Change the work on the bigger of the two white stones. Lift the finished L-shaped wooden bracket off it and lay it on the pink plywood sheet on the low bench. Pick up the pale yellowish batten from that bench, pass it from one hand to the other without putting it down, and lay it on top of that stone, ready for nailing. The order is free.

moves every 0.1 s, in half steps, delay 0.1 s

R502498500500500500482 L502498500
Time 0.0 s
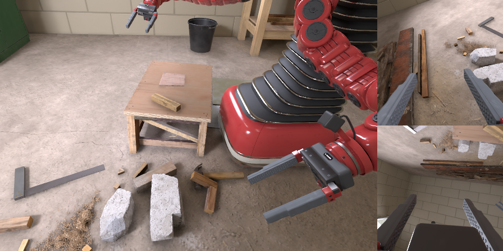C539 R443578504475540412597510477080e510549559 L533592305417554485495519598080e608563361

R503516494507498507500 L500496500
R504544484516492516500
R504576470529488526500
R508600459538482532500
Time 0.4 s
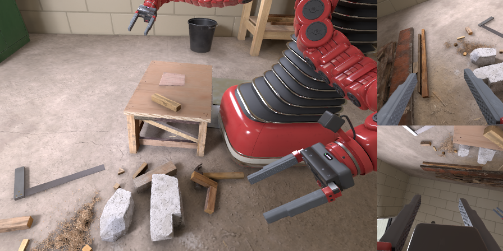C539 R444582502475544414597517480062e510551557 L533592305417554485495519598080e608563361

R511610451546480535500
R511614447550478533500
R516614446552478531500
R520610444557478526500
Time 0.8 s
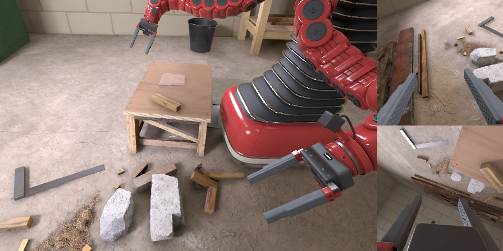C539 R445600494474560424592538498062e511559540 L533592305417554485495519598080e608563361

R528604441560478520500
R535596440563480515500
R541586437563482511500
R545574436566486507500
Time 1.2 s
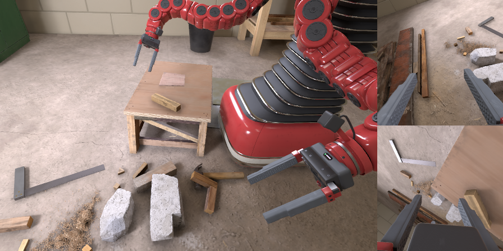C539 R449618484474579444586545524062e515565516 L533592305417554485495519598080e608563361

R554560433566486505500
R562544432568486507500
R574528430565482509500e583502352
R587514425563478509500
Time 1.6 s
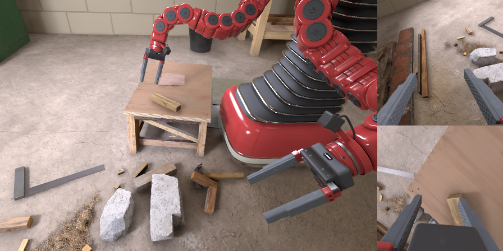C539 R459628473475593474581534547062e523567491 L533592305417554485495519598080e608563361

R599502423559474508500
R605492426555472508500
R607482430550472507500
R604478434546472506500
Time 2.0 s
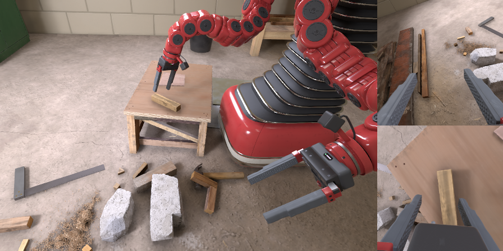C539 R475629461473596502571519567062e540567470 L533592305417554485495519598080e608563361

R595478440542474504500
R582480447536478503500
R558486462526486502500
R533490478514492500500
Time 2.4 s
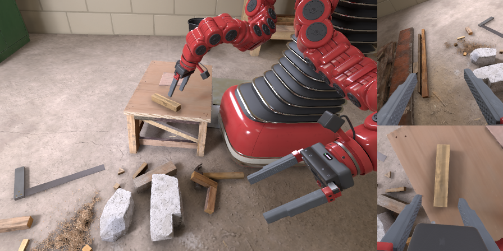C539 R490626451469593520560504580062e556567458 L533592305417554485495519598080e608563361

hold
R504496499
hold
hold
hold
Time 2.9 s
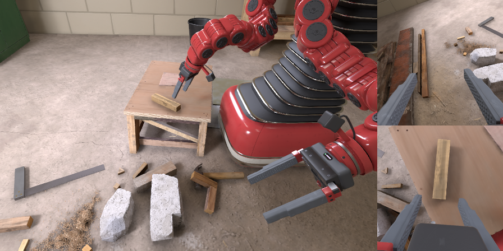C539 R493625449468592523559500581062e559567455 L533592305417553485495519598080e608563361

hold
hold
R502496500
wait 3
R491526507
R484554514
